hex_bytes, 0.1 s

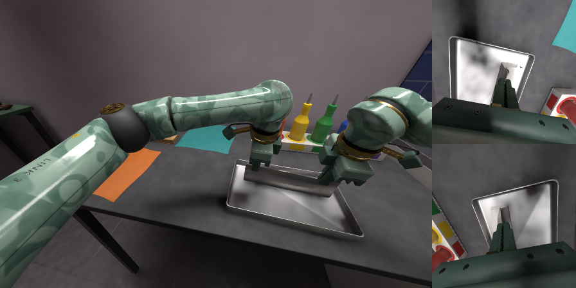R 297 304 271, 6 98 20, -25 21 -95, 2. L 119 301 322, 4 98 18, 25 -18 95, 3. Base. Camera 1234, 0 57 82, 100 0 0

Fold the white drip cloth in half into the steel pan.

7FE84F82B84580B7FEFDE7FD7B08287BF8017FFF38800800800
